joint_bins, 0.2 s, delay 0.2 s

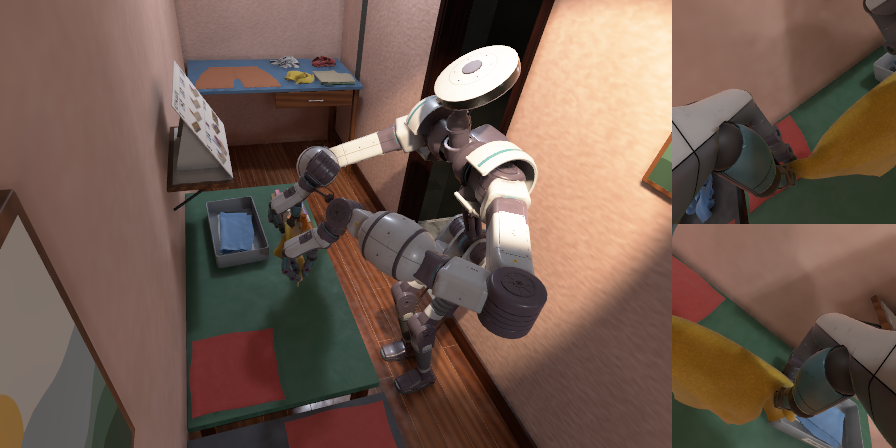R joints 80 23 -56 117 29 -114 59, 665 0 256, 0 -14 -99, 100 0 0, 0, tips 20 47 154, 28 66 156, 6 65 154. L joints 111 62 -92 124 57 -69 63, 665 216 255, 1 0 -100, -100 9 -1, 0, tips 21 -44 154, 32 -63 155, 6 -64 154. Torso joints 496. Base. Camera 861 1038 1110, -27 -74 -62, -96 29 7

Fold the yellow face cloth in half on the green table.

130 126 128 114 127 138 122 0 128 128 128 128 128 128 128 128 128 126 121 129 113 129 132 121 0 128 128 128 128 128 128 128 128 128 128 128 128 128
